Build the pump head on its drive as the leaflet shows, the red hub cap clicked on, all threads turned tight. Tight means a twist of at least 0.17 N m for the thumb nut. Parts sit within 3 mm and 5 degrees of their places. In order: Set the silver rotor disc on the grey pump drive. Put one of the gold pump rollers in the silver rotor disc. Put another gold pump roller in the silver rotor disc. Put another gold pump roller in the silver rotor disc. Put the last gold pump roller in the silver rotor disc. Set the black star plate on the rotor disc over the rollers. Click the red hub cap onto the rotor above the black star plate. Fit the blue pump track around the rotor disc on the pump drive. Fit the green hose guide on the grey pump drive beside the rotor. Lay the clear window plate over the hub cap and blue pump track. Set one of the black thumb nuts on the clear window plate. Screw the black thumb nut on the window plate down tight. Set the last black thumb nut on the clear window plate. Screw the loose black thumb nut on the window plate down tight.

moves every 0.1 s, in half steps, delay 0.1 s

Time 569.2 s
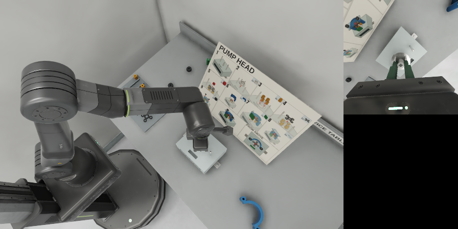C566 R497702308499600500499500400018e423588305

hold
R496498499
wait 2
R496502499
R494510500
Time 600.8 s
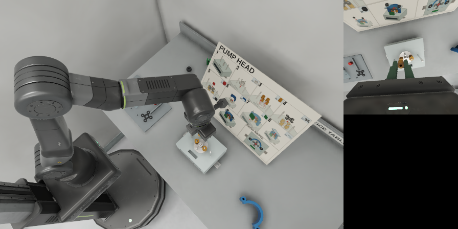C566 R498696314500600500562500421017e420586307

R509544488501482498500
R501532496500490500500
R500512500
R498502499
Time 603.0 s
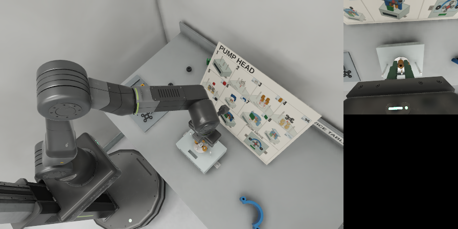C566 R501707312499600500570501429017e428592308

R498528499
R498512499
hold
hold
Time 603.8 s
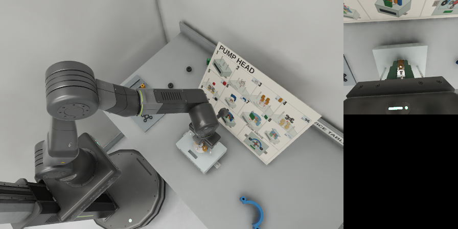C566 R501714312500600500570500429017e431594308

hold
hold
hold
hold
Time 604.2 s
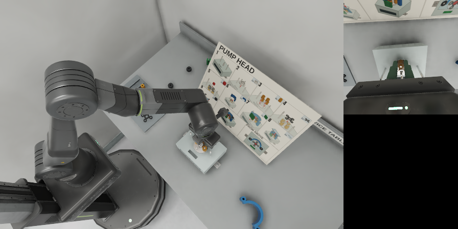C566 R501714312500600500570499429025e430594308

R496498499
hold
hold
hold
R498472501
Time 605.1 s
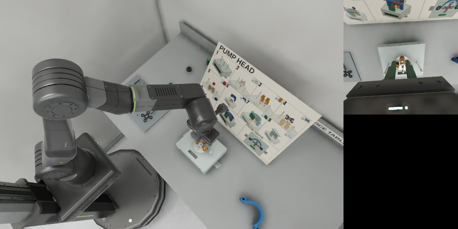C566 R499704314501600500570499429025e425590308

R430484568499500502503
R424502575
R423510577
R426514575502500501500
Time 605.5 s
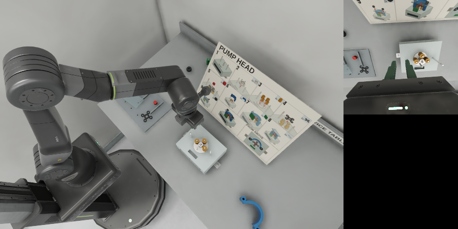C566 R485700328500600499570499429025e414584312

R426514575
R424514575
R424514575
R426514573
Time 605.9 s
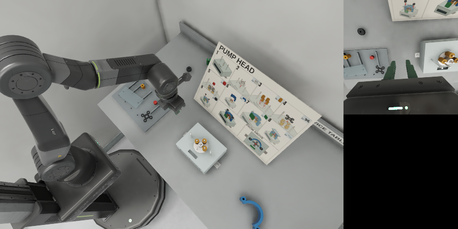C566 R469703345500600500570500429028e406582319

R426516573500500500503
R426514575
R424514575502500501504
R426514573
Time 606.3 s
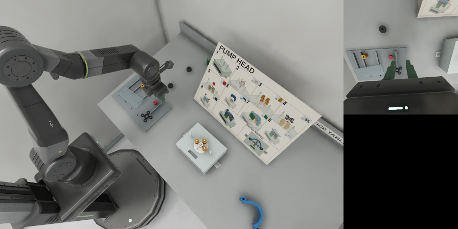C566 R453707361500600499570499429028e398582326

R427516571
R432516569
R440516562
R450522549
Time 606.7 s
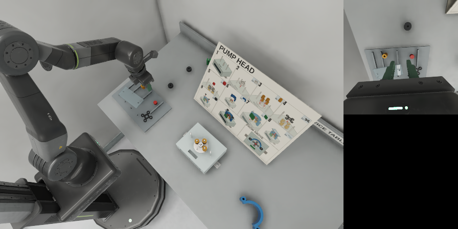C566 R437711377501600500570499429032e392583334

R461530537
R475538522
R486540513
R495528503500502500500
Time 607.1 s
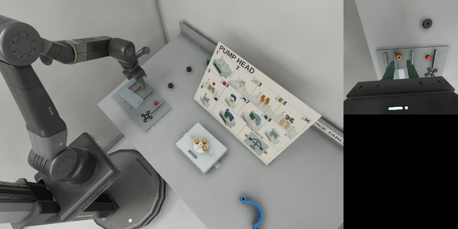C566 R429716386500600500570500429032e390587342

R498512499
hold
hold
hold
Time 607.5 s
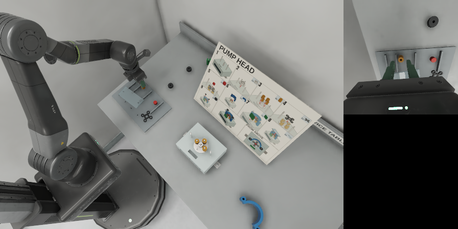C566 R428721387500600500569499428032e391589345

R501500498
hold
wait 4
R501498496
hold
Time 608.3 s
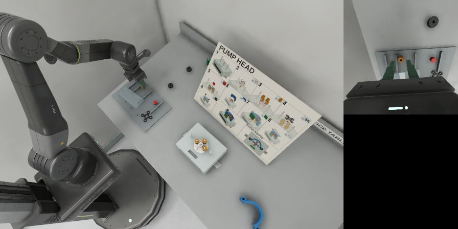C566 R428721387500600500569500428032e391589345

R501498496
hold
hold
R499514498
R499528498
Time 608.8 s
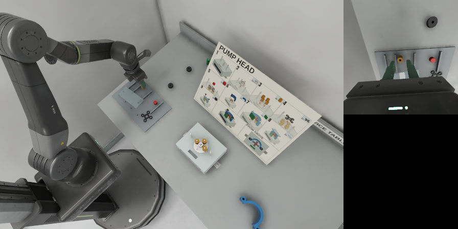C566 R428721387500600500569500428032e391589345

R499530498
R501526498
R501516498
hold
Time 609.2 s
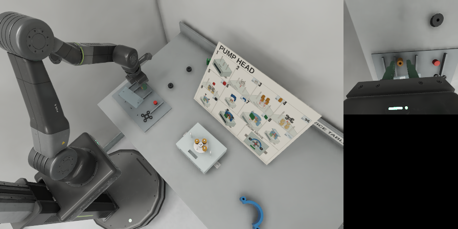C566 R428727387500600500569500428032e393592349

hold
R499498498500500500468
hold
hold
hold
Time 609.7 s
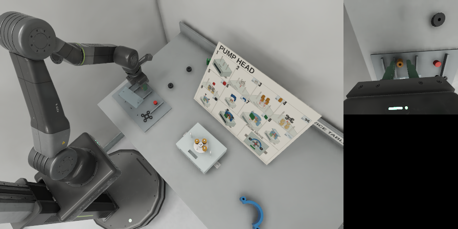C566 R429728386500600500569499428025e393593349

hold
hold
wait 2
R501476496
R507456489
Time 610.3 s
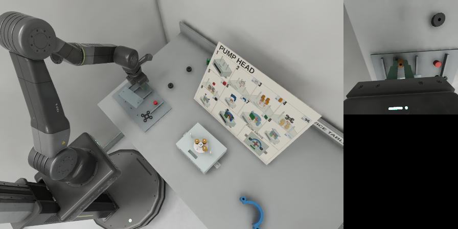C566 R429728386500600499569499428017e393593349

R521452466
R539460446
R552466429
R561468421
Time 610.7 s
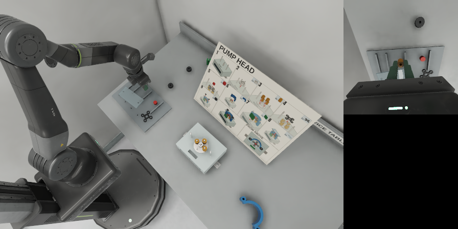C566 R435718379500600500569500428017e393587341

R562468415500500500500
R562468415
R562468417
R562468417
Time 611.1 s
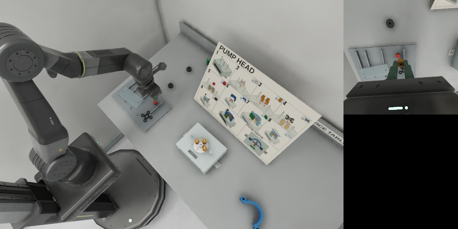C566 R448712360500600500569501428017e398583329

R564468418
R562468415
R562468417
R562468417
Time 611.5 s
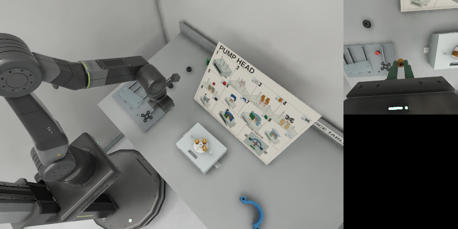C566 R462705342500600500569501428017e402581318

R562470417
R562468417
R562468417
R561472419
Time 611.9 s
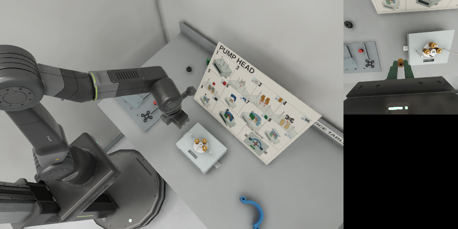C566 R476698324500600500570500428017e406580310

R558480424
R551490433
R540508444
R530526458
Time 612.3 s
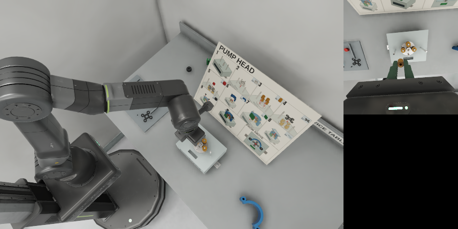C566 R488695310500600500569500428017e413582304

R517538474
R508544488
R501530496
R498512499500498500500
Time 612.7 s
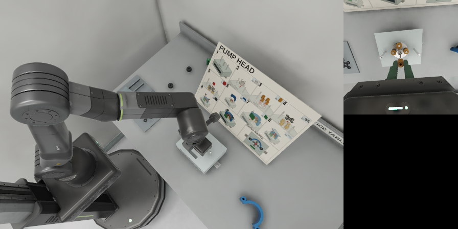C566 R493704304500600500569500428017e420586303

R496502501
hold
hold
R498498499
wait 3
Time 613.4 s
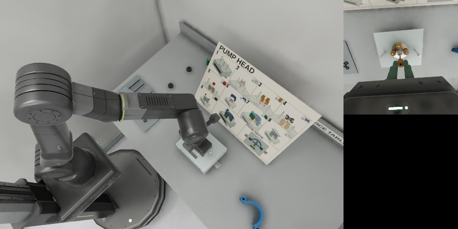C566 R493705304500600500570500429017e421587303

hold
hold
R495498503
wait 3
R498504499
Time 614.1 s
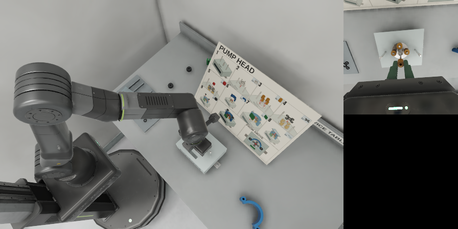C566 R492705304500600500570500429017e421587303

R498512501
R498516501
R498516499
R498526499
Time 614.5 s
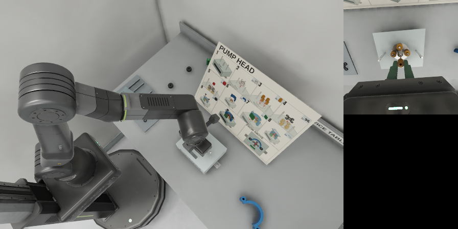C566 R492707304500600500570500429017e422588303

R496536499
R496528501
R498512499
R498502499
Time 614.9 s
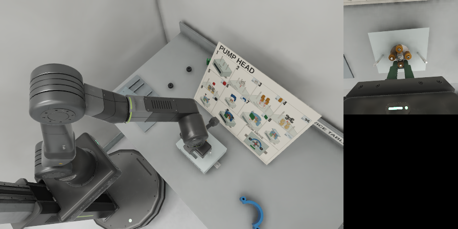C566 R492714304500600500570500429017e426590304

hold
hold
R498500499500500500510
R498500499500500500508
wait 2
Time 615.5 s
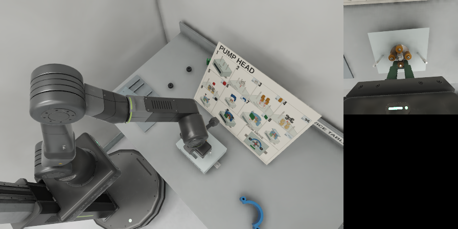C566 R493714304500600500570500429026e426590304

hold
hold
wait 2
R495472503
R488450507501502498503
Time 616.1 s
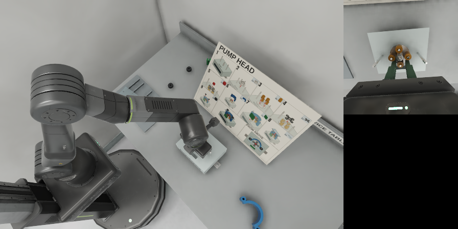C566 R493714304500600500570500429025e426590304

R470450521501504498500
R449470536500508500509
R433494550499510502500
R420514559500510500506
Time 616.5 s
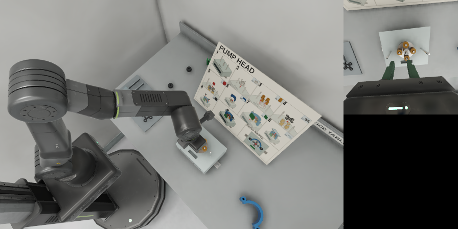C566 R487705308500600500568500426034e417585305

R416524564500512500500
R414528564500512500506
R415528562500512500500
R415528562500512500506
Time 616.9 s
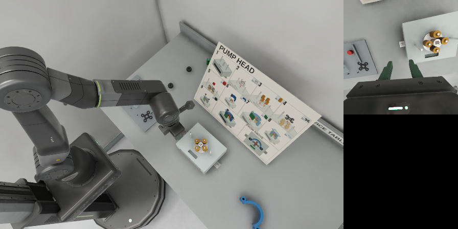C566 R472709320500600500562500421046e409582311

R417526563502512501500
R417526563502510501505
R420526559502510501500
R425524554500510500500
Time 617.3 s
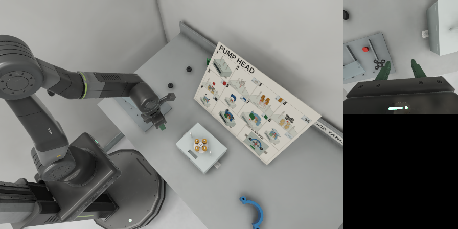C566 R451716336501600500554499416057e402581318

R436522547499510502500
R449522536501508502500
R467524524
R480526513502502501503
